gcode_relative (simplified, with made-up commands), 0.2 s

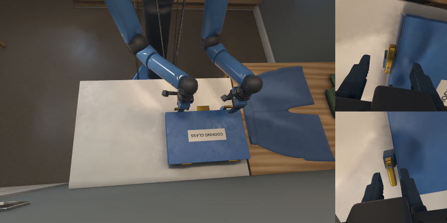R 459 96 124, 3 0 -100, 100 1 3, 30. L 458 364 124, 3 0 -100, 100 0 3, 66. Base. Camera 751 -47 947, -31 9 -95, 6 100 7

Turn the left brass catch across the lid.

T1 G91 G1 X0.1 Y0.1 Z-10.1 A0.4 B0.7 C0.0 S29.7
T2 G91 G1 X0.3 Y0.0 Z-9.3 A0.3 B0.7 C0.0 S59.9
